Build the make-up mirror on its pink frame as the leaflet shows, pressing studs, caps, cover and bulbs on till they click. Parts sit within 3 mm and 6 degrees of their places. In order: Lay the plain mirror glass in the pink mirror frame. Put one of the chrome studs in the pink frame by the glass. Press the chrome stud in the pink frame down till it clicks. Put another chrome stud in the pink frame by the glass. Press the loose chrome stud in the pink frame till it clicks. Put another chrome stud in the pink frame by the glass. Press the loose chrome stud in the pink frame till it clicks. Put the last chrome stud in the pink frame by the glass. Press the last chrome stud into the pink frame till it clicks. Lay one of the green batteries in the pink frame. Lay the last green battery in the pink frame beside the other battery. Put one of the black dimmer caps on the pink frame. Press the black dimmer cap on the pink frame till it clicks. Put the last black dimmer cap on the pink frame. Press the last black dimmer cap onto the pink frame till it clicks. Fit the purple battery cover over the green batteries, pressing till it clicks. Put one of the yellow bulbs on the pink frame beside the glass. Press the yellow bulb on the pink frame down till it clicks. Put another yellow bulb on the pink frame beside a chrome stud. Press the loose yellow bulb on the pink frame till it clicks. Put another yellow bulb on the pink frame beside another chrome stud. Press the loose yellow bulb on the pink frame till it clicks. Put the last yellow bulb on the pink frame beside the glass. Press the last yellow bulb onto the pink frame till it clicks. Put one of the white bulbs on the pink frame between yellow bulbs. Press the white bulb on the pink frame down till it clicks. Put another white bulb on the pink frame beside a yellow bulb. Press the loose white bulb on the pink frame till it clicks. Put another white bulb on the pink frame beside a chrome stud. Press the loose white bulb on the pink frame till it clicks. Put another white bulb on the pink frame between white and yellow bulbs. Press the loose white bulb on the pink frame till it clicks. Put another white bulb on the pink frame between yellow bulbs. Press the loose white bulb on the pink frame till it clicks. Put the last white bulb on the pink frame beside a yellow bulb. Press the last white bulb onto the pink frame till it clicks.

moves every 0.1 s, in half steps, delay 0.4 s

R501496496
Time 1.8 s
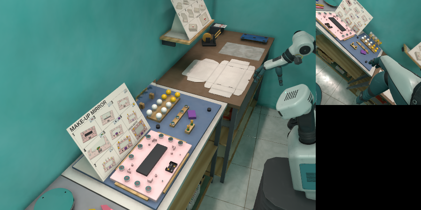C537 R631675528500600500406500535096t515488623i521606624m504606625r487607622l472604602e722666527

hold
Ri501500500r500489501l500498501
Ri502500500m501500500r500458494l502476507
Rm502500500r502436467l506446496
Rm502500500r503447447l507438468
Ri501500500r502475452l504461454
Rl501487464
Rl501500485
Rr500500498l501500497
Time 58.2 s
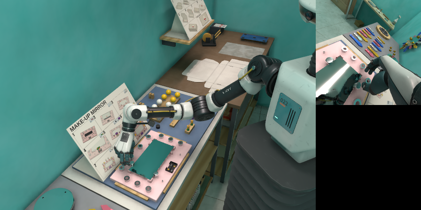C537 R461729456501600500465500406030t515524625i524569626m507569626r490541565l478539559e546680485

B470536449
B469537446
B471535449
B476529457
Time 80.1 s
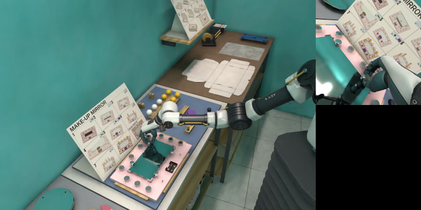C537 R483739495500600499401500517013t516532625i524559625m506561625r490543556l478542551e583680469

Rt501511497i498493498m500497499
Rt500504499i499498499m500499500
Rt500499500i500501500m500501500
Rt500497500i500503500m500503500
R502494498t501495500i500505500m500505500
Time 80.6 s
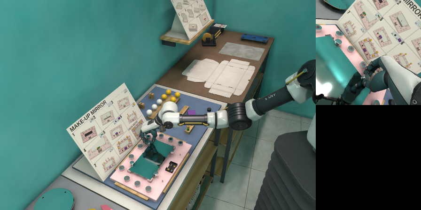C537 R483739495500600499401500517013t515533625i524559625m506562625r490543556l478542551e583680468

R502484498t500494500i500507500m500506500r500498503l500498504
R500476498t500496500i500505500m500503500r500497504l500499503
R494480501t500499500i500502500r500498506l501498506
R487488504m500499500l500500503
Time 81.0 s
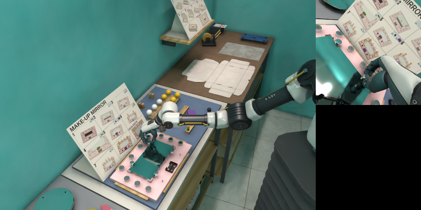C537 R483739495500600499401500517018t515530625i524562626m506564625r490543556l478542551e583680468

R477492506l500500503
R475496506r500500502l500500502
R483498503r500500502
R496502499r500500502
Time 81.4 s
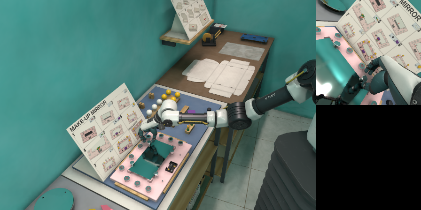C537 R482736495500600500401500517027t515526625i524567626m506568625r490540560l478540554e582679469

R504506499r500500502l501500501
R506512499t500501499r500500502
R507518497
R507524497t499502499l500499501
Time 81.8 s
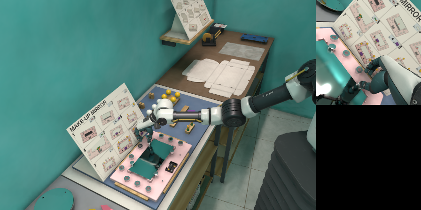C537 R477736497500600499401500517026t515526625i524567626m506567625r490540564l478540558e576674467

R509528497
R509532497t498502500
R509532497
Rt498502501
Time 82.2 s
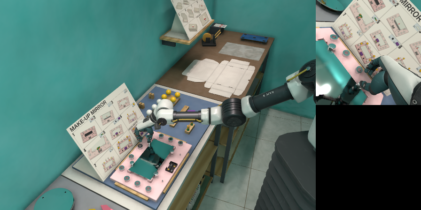C537 R477737497500600500401500517026t516526624i524567626m506567625r490540566l479540559e575673467

Rt498502501
hold
R509534497t498503501
hold
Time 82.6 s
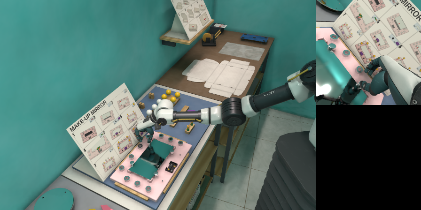C537 R477737497500600499401500517026t516526624i524567626m506567625r490540566l478539560e574672467

Rt497503500
R509526497t497503500
R509508497
R507486497
R504462499
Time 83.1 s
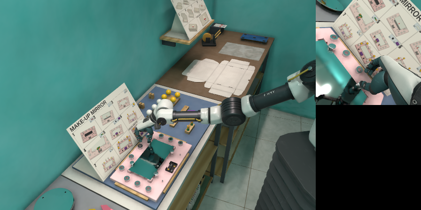C537 R477737497500600499402500517026t516526625i524567626m506567625r490540566l478539560e573672467

R502446498t500499500
R507450497t501498500
R507466495t502498500
hold
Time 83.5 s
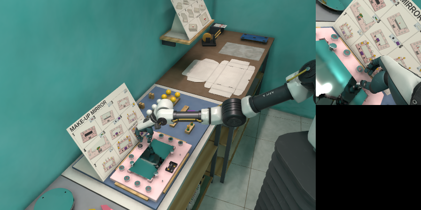C537 R478737497501600499402502517023t514529625i524567626m506567625r490540566l478539560e576674467

hold
R500496498
hold
hold
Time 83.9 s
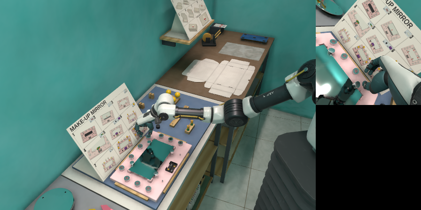C537 R478729497500600500401500517024t514528625i524567626m506567625r490540566l478539560e579676470

Rt500496500i499506501m500496498
Rt500484502i497519503m499484486
Rt500471501i497531501m499479469
Rt500466498i494531497m500482458
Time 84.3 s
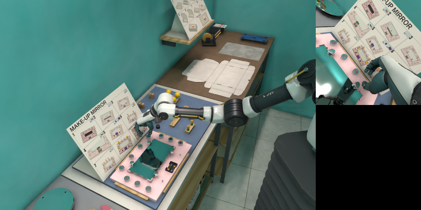C537 R478728497500600499401500517025t515527625i524567626m506567625r490540566l478539560e578676470

Rt501475496i494520495m501492465
R502496498t500487497m501497483
Ri497505498m500499494
Rm500500496
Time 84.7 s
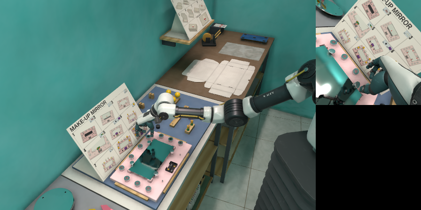C537 R478728497500600499401500517048t515506627i521591628m505548603r490540566l478539560e579676470

hold
R506496499502502500500t500505501i500494500m500501498
R519500507509504497500t500516501i500488501
R538504517518506493500i500487501
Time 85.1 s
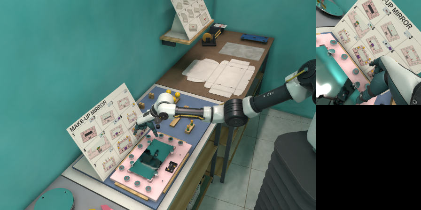C537 R478728497500600499401500517069t515488623i516602625m506543577r490540566l478539560e579676470

R560508527524508490500t500513500i500488500
R576510532528512489500t500512500i500488500
R585512537532514489500t500514500i500489500
R585512537535512488500t500513500i500488500
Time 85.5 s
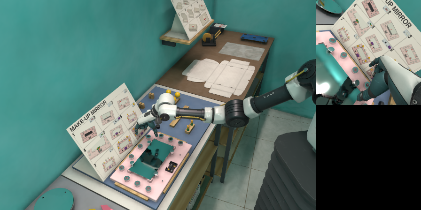C537 R480728498501600503402501519056t515498625i515594625m506544574r490540566l478539560e580677470

R586514540535512486500t500511500i500488500
R587512538533514488500t500509500i500488500
R587512538535514488500t500508500i500495500
R587512538535514488500t500502500i499495500
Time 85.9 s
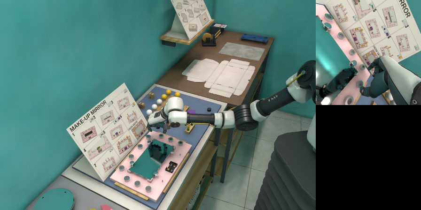C537 R496731506510597524404503528034t515514624i515581626m506544574r490540566l478539560e591684472

R587514538535514486500t500503500
R586516540535514486500i500496499
R579514536533512488500t501508498i501491498m500500498r500500498l501500498
R569514533528510491500t500502500i500499500m501500500r500499500l501500500
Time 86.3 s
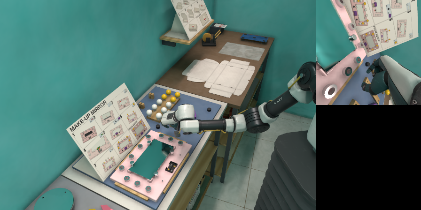C537 R514734515522587545407504538017t515524624i515569626m506544574r490540566l478539560e604690474

R552512526522508492500m500500501r500500501
R535510518516506493500t500497501m500500501r500500501l500500501
R517504509i500502500
hold
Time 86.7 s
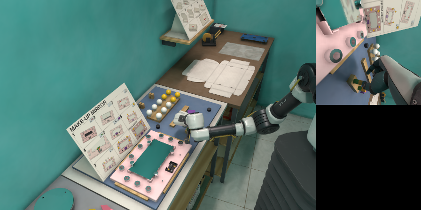C537 R532737524533572561412501547010t515529624i516563625m506544573r490540565l479539559e615693475

R498496498502500500500
hold
hold
hold
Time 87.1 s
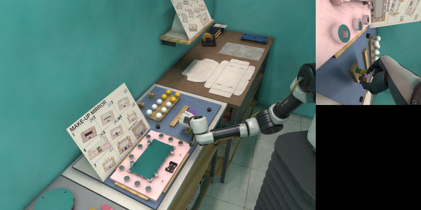C537 R538738528538565566413500550013t515527624i515566625m506544574r490540566l479539560e619694475

hold
hold
R498498498
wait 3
R507506505
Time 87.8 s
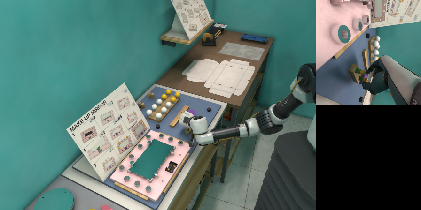C537 R538738528538564567413500550013t515527624i515566625m506544574r490540566l479539560e619694475

R512514514
R515516521
R513514521
R510512514
R507508507
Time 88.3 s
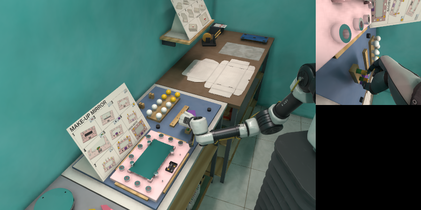C537 R539740529538564567413500550013t515527624i515566625m506544574r490540566l479539560e619694475

R504502503
Rt500506500i500496500
R500498500
R500498500500502500500i500496500
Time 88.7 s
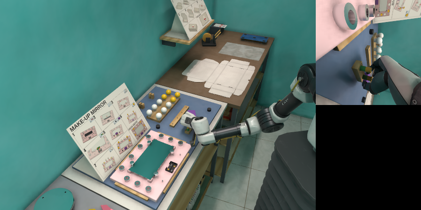C537 R541743532538564566413500550013t515527624i515566625m506544574r490540566l479539560e620693477

Rt500505500i500495500
Rt500504500
Rt500504500i500495500
Rt501503499i501497499
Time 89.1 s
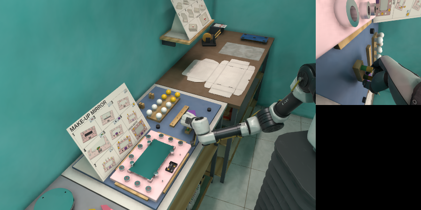C537 R541744533538564566413500550007t515532624i515563625m506544574r490540566l479539560e621693477

Rt501508497i501491497m500500498r500500498l500500498
R500486498t502514495i503486495m500500497r500500497
R501464496t502516494i503485494m500500497l501500497
R493444495495498505500m500500497r500500497l501501497
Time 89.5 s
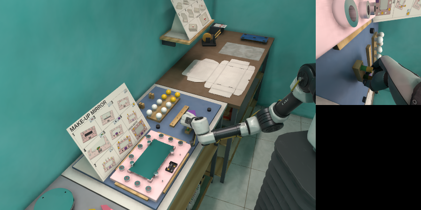C537 R541744533539564566414500551003t515534625i515560626m506544574r490540566l479539560e620693477

R479436492486498512500t501515495m500500497r500500497
R466438484478498519500m500500497r500500497l501500498
R458448472474496522500m500500497r500500497l500500498
R459460456471496523500
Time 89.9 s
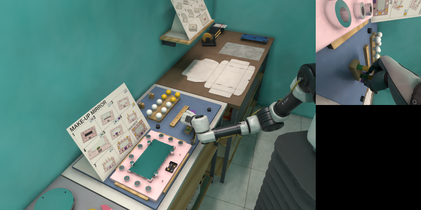C537 R541740533538565566414500550001t515536624i517559625m506544571r490540564l479539557e621693478

R463472443469496525500t502515495m500500497r500501497l500500498
R471482434469496525500
R476492427470494523500t503515495i501485495m500500497r500501498l500501498
R479498423470494523500
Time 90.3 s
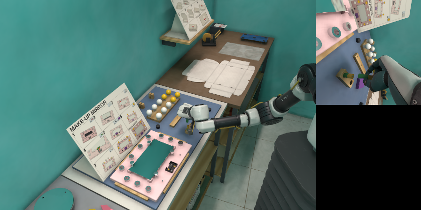C537 R533729528527579555413496548001t515536624i517559625m506544568r490540560l479540554e622690485

R481500424468496523500
R483502424468496523500m500501498r499501499l500501499
R483504422468494523500
R485504424468494523500
